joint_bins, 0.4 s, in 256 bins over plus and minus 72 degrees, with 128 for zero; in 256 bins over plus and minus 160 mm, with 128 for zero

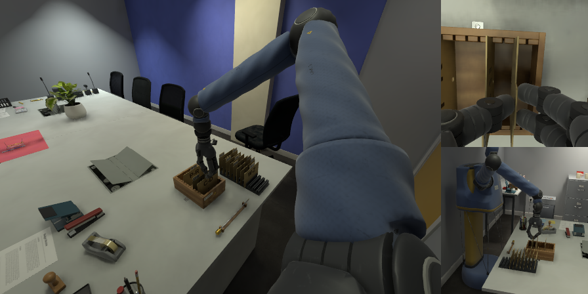R joints -44 131 20 108 -55 19 -49, 676 -521 909, -6 -2 -100, -100 -8 6, 0, tips 0 -11 176, 15 12 178, -15 12 178. Torso joints 650. Base. Head -44 31. Camera 121 -71 1490, 61 -60 -52, -70 -72 0

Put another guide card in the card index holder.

140 124 121 128 123 132 120 34 128 119 128 128 133 128 128 133 128 128 128 128 128 128 128
